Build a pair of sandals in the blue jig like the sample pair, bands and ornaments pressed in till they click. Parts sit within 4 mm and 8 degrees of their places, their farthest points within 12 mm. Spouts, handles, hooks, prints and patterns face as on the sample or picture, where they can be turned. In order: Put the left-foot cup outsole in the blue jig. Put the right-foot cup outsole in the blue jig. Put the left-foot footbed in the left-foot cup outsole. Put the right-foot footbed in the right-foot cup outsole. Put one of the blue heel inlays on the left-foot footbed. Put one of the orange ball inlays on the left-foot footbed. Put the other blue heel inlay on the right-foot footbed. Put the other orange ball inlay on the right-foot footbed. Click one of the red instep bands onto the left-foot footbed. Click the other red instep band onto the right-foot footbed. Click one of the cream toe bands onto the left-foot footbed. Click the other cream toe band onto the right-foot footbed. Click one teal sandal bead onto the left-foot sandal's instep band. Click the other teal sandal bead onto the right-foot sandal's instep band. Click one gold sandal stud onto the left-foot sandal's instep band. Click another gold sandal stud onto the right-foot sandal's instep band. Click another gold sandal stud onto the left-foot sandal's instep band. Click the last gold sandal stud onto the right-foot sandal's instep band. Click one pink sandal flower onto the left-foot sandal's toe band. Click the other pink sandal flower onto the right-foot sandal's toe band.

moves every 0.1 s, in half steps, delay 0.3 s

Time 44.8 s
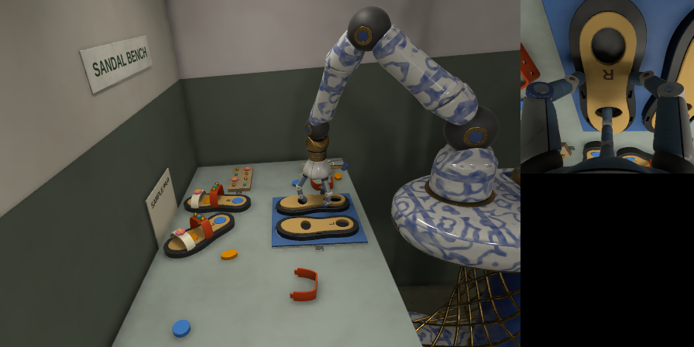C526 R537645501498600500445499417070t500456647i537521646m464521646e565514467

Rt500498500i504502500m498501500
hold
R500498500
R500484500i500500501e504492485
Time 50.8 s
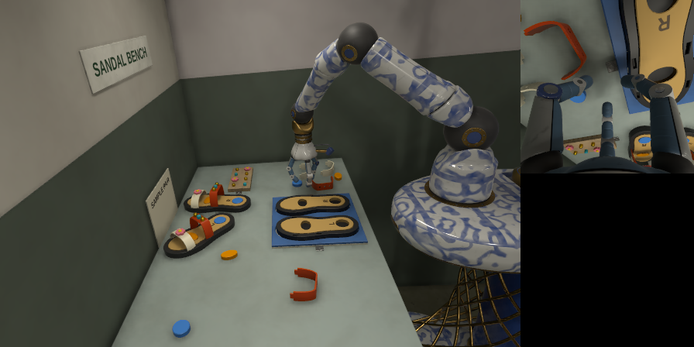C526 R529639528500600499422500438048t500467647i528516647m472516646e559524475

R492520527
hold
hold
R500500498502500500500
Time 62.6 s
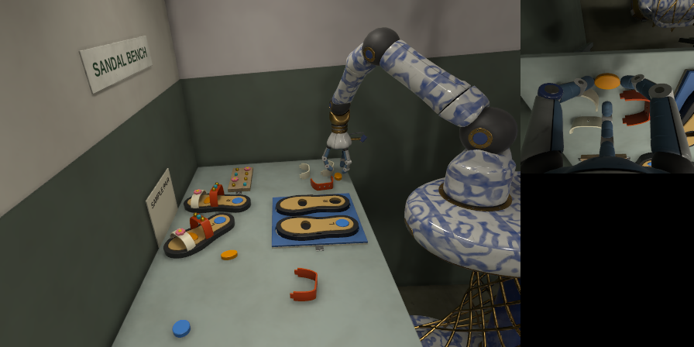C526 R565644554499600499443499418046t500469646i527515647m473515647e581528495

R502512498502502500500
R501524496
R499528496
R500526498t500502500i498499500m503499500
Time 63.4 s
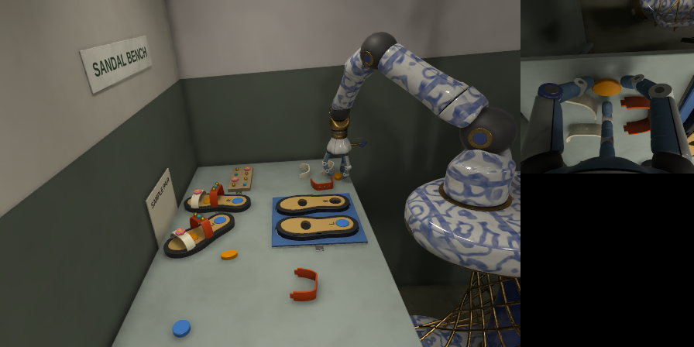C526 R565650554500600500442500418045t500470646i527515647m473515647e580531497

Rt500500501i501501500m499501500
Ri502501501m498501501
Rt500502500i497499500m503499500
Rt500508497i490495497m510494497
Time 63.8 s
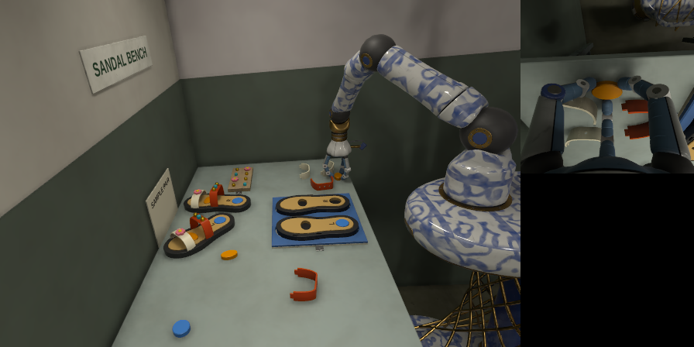C526 R565651554499600500442500418034t500474646i522512646m479512646e580532497

Rt500512495i486492494m514492494
Rt500510496
Ri489494495
Rt500508497
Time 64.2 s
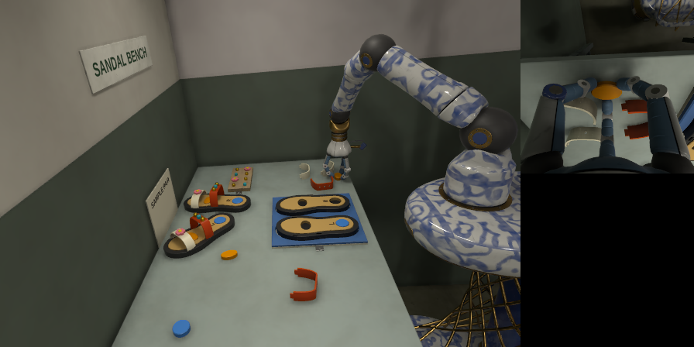C526 R565651554499600500442500418034t500474646i521512646m479512646e580532497

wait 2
R500494500
R500484498
R494462485
R483444468
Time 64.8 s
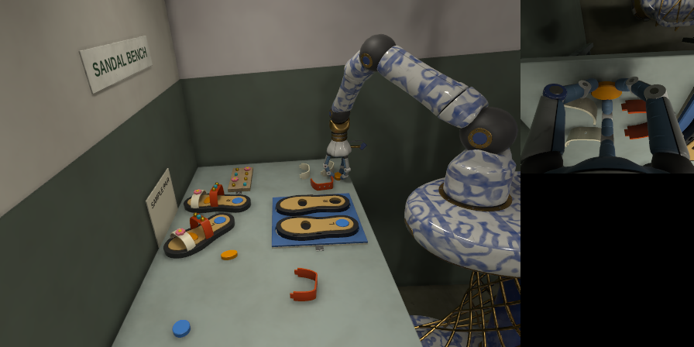C526 R565651554499600500442500418030t500476645i520511645m480512646e580532497

R469450440
R458466415500498500500e481456432
R452482402
R452492400
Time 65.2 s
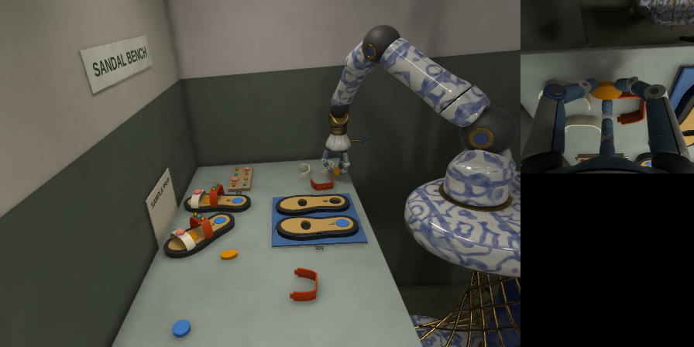C526 R564644550499600500442500418030t500476645i520511645m480512646e581526493

R452496400
R450498400500498498500
R450498400
R450498400498498500500i488495495m513492494
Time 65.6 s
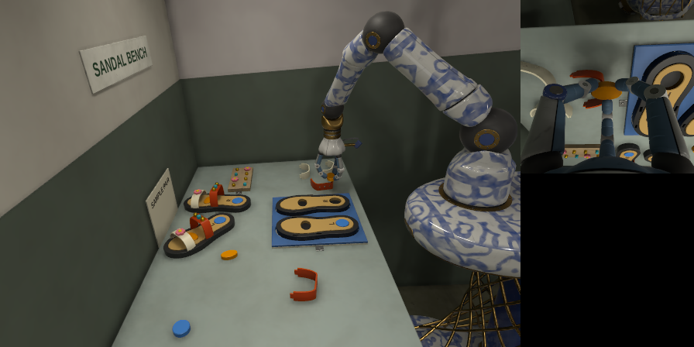C526 R553639528499600501443500418030t500476645i520511645m480512646e577517478

R452498400498498500500e485490437
R452496400e485494433
R450498400500498500500e487496435
R450498400e488498439
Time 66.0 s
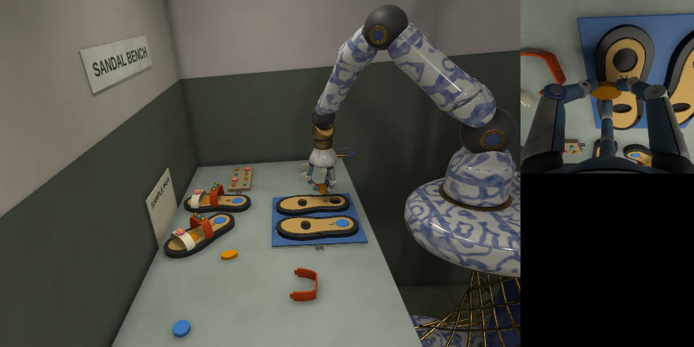C526 R542639506500600501444500417030t500476645i519511645m480512646e573514465

R450500400498498500500e488502441
R452506404
R463518422
R473524447
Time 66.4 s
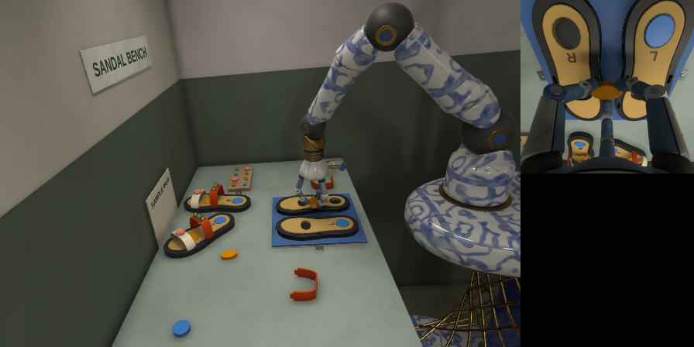C526 R531638483500600501445501416030t500476645i519511645m480511646e570513450

R484518474
R497506492
hold
hold
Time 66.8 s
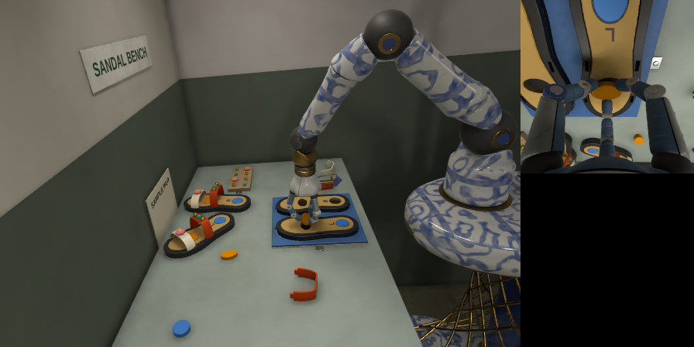C526 R524642468500600500446501416030t500476645i519511645m480511646e567515441

R502504500497498505500
R502508498495496507500
R502510500
R500512500
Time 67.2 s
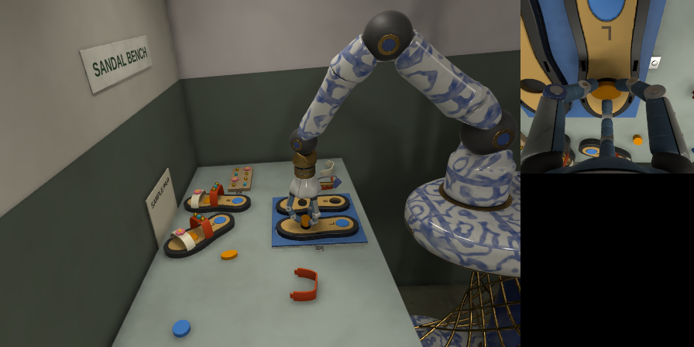C526 R524643468500600500446500416030t500476645i519511645m480511646e567516441

R500508500
hold
hold
R500500500t500505498i491497496m510495495
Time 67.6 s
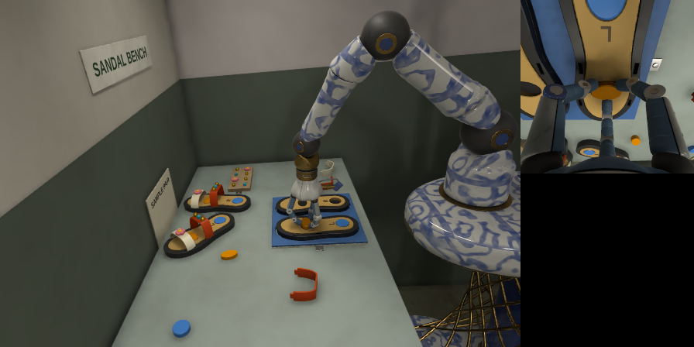C526 R524645468497600498447497415030t500476645i519511645m480511646e566516444

Rt500502500i497499499m504498499
Rt500499500i501500500m499500500
Rt500499500i501501500m499501500
Rt500498500i501501500m499501500
Ri501501500m499501500
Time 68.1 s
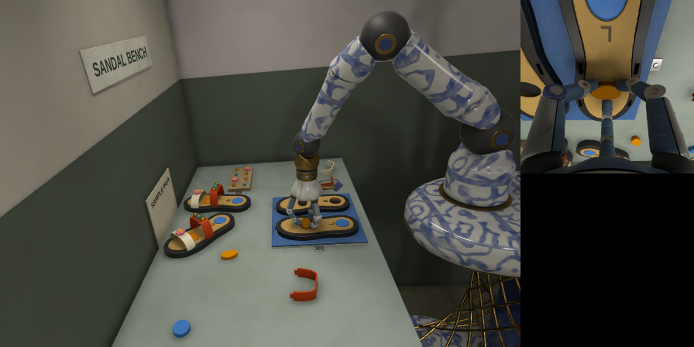C526 R524645468497600498447497415031t500475646i519511645m479512646e566516444

hold
hold
R500498500
R500484500
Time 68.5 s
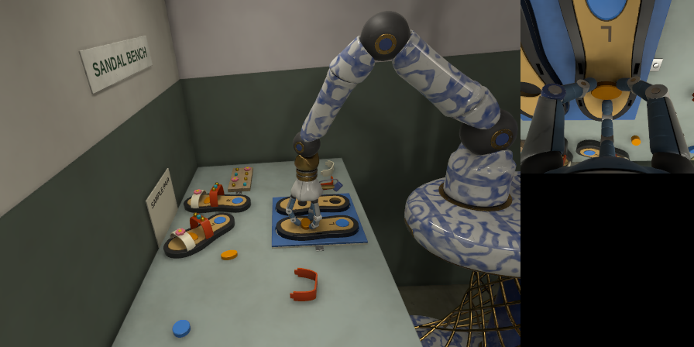C526 R524645468497600498447497415035t500473646i521512646m478513646e566516444

R500472500500498500500t500501501i500500501m502499501
R500478500t500507501i495497501m506496501
R498492500t500511501i491495501m510494500
Rt500512500i490494500m511493500
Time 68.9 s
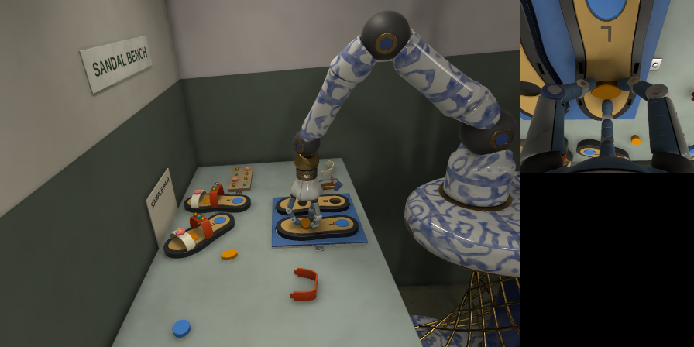C526 R524644468497600498447497415036t500473646i522513646m477513646e567515444

R498500502502500498500t500504499i497498499m504498498
Rt500510495i488493493m513493493
R498500500t500504500i496498500m504498500
Rt500505498i494496497m506496497
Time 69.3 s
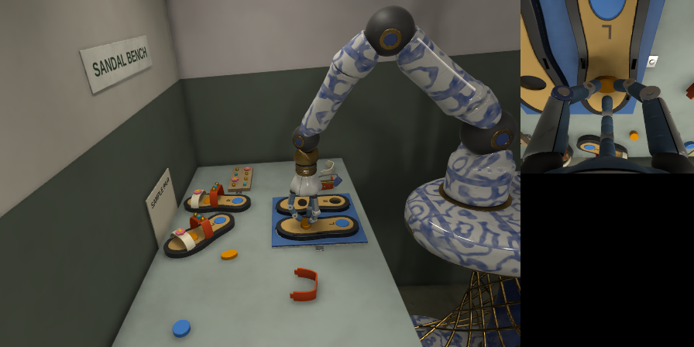C526 R524641468497600498448497415022t500481647i516510647m484509647e568514443

R498500502500500498500t500510495i487492492m513492492
Rt500500501i501501502m498501502
R498502500502500498500t500499501i501501501m500501501
R500510500t500497502i503503503m497502503
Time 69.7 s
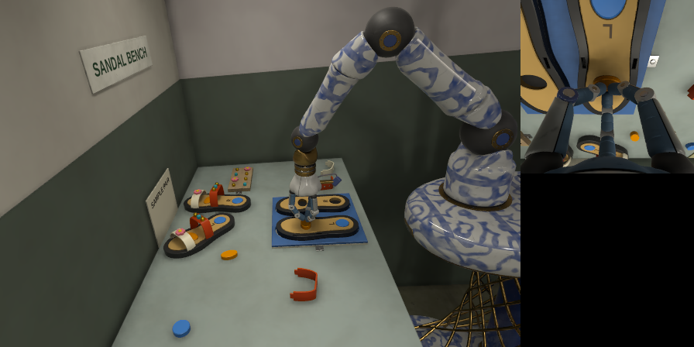C526 R524641468498600499448498415003t500490645i508505645m493504645e568514443

R500518500t500502500i497499499m503499499
R500522500t500510495i487493492m513493492
R500522500t500501500i500499500m501500500
R500524500t500503499i496497498m505497498
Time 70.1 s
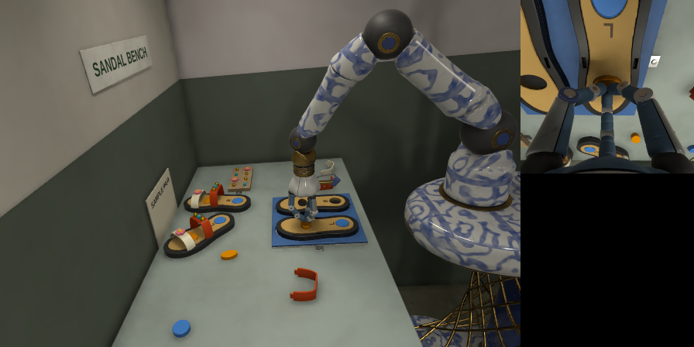C526 R524642468500600499448499415003t500490645i508505645m493504645e567516442

R500524500t500506498i491495495m509495495
R500526500t500506497
hold
Ri490494494m509494494
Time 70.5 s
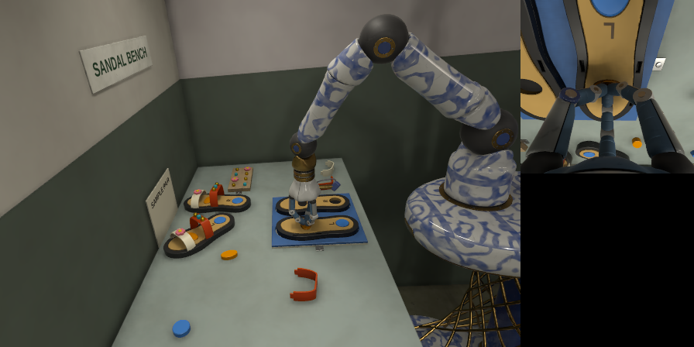C526 R524645468499600500448499415000t500493644i507504644m494503645e565518443

Rt500508496i488493492m512492492
R500522498t500509496i486492492m514492492
R500504498t500505498i491494495m509494495
R497482494500498500500t500497501i501500500m499500500e511490488
R484466474t500487502i511507502m488507502e514484472
R473458449t500482502i517510502m483510502e515484460
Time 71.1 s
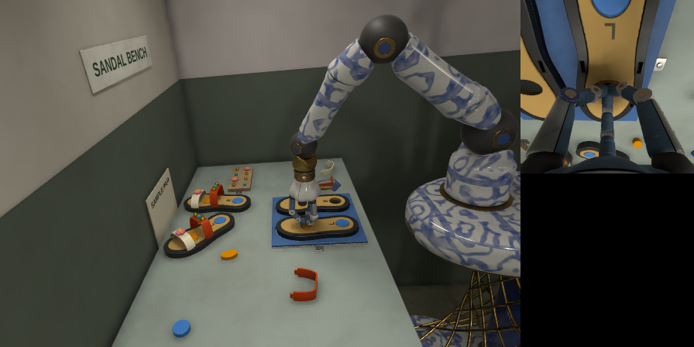C526 R524646469499600500448499415000t500494643i506504644m495503644e565518443

R460472427t500479502i519512502m480512502e505496451
R452488416500502500500e497510446
R447498410e491520447
R447500408e489524449
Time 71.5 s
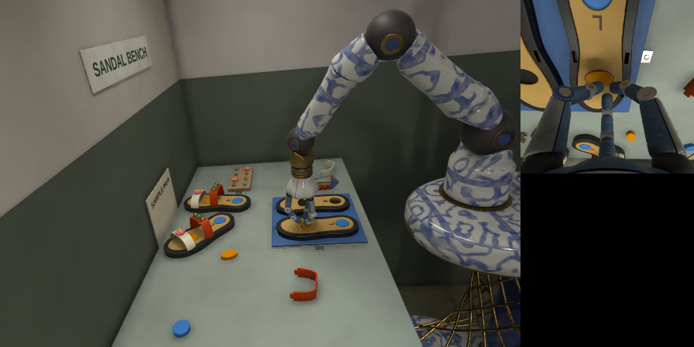C526 R521640463499600500449499414018t500482646i514508645m486508646e567515438

R449502408e489526453
R449502408i501500500e488530455
R449502410498502500500e488534455
R449500410
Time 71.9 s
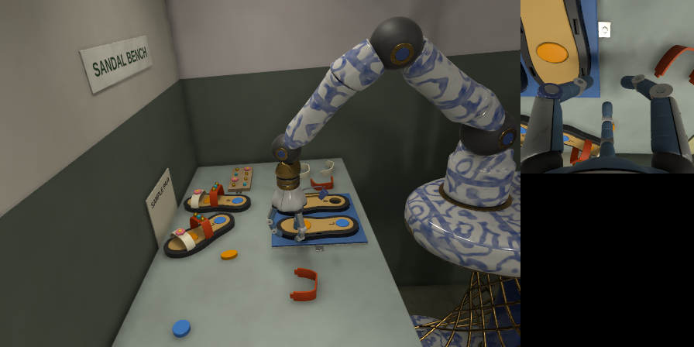C526 R510638444499600500448500415048t500468647i527516646m472516647e566519426

R449500410
R449502408
R449502408
R449502410
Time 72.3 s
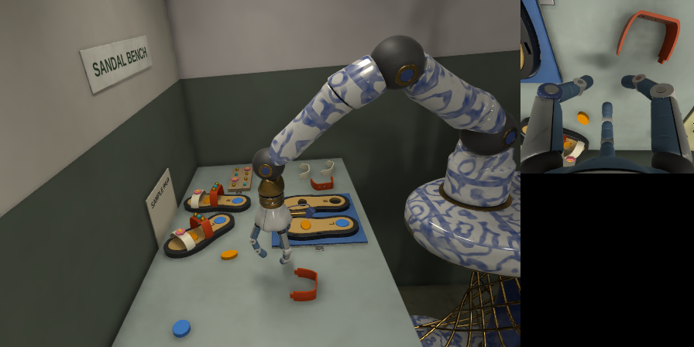C526 R499638424500600500447500415049t500468647i528516647m472516647e563526416

R450506412
R452512416
R460520431
R473526453
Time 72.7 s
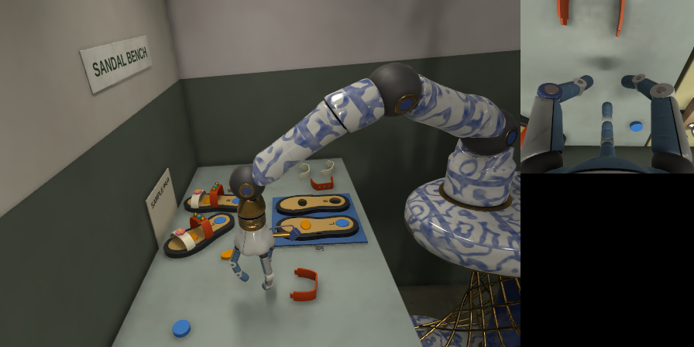C526 R488639404500600500447500415049t500468647i528516647m472516647e560538409

R487520476
hold
R498500500
hold
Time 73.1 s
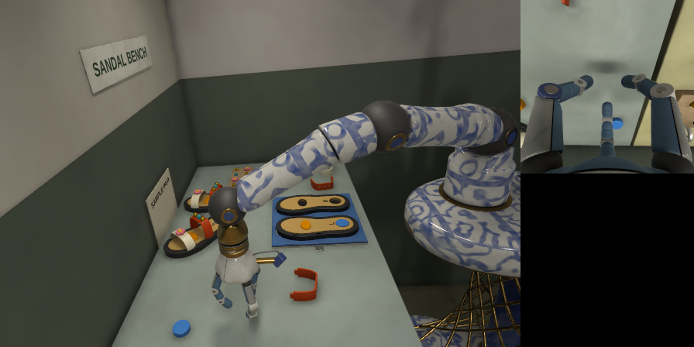C526 R481642390500600500447500415049t500468647i528516647m472516647e555553406

hold
hold
B504501500
R500500500500502500500 B512502500
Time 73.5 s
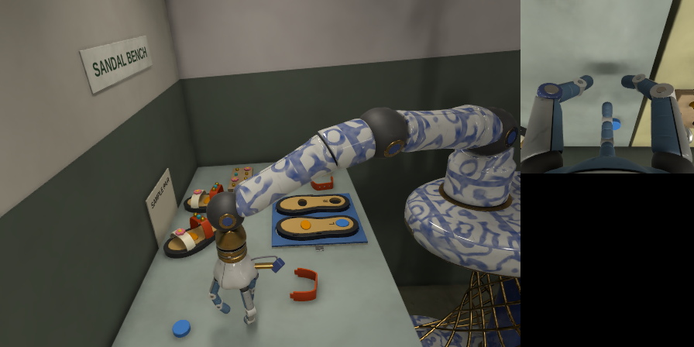C526 R479644388500600499447499415049t500468647i528516647m472516647e555555406

B520503500
R498502500 B527504500
B532504500
B535505501
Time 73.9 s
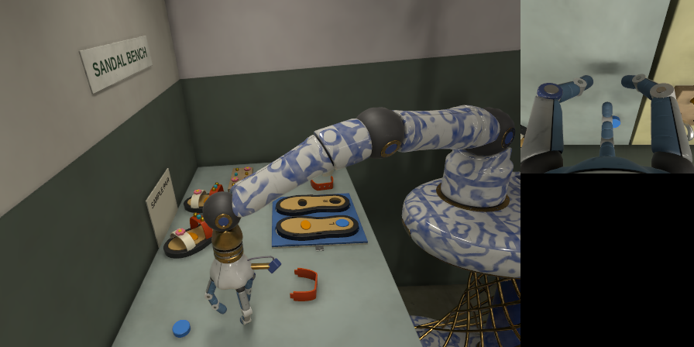C526 R477643388499600499446499416049t500468647i528516647m472516647e552555405

B537505501
B536505500
B534505500
B529505500
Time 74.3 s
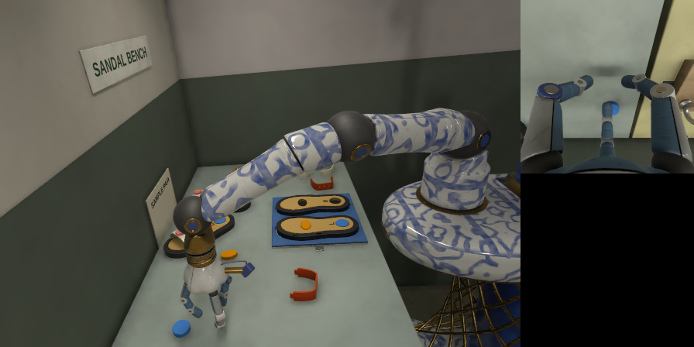C526 R464643386500600499446499416049t500468647i528516647m472516647e539555404

B523504500
B515502500
R502498502 B507501500
hold
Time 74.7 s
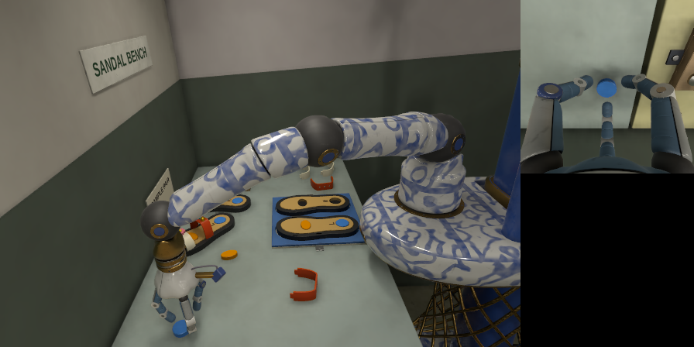C526 R448644384500600499446499416049t500468647i528516647m472516647e525555402

hold
hold
hold
R499512504
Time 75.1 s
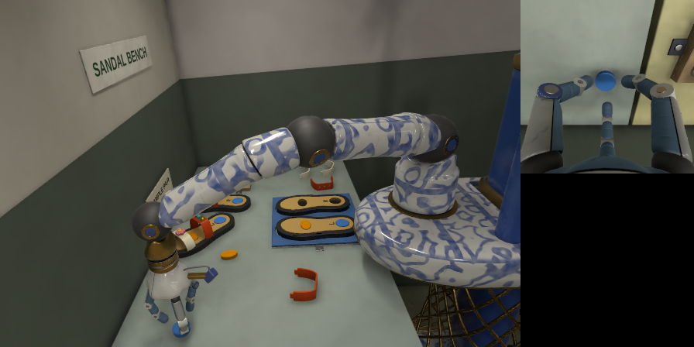C526 R445644384500600499446499416049t500468647i528516647m472516647e520554402

R495526507
R497532505
R498530502t500503500i498499500m502499500
R500520500t500504499i497498499m503498499
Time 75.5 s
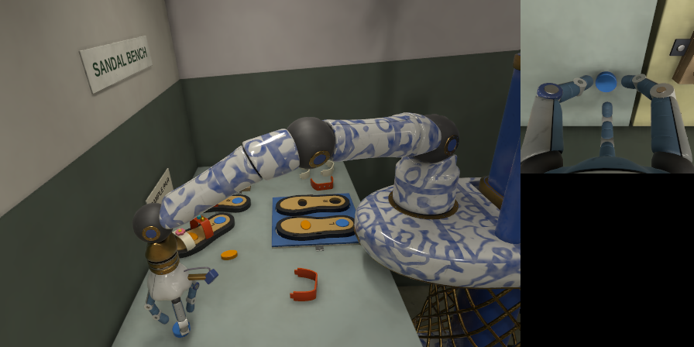C526 R445645385500600499446499416049t500468647i528516647m472516647e520555402

R500512500t500507498i492495498m508495498
Rt500501500i499499500m501499500
hold
Rt500500501i500500501m498501501
